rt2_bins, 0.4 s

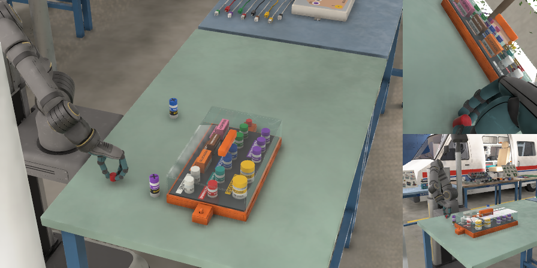R 312 -161 28, 0 0 -100, 94 34 0, 11, tips 13 25 104, 18 48 106, 4 49 105. Camera 1003 -1361 1120, -29 77 -58, 94 34 -1

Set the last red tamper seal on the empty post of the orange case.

0 154 123 186 129 128 116 255 128 130 128 128 126 127 128 127 127
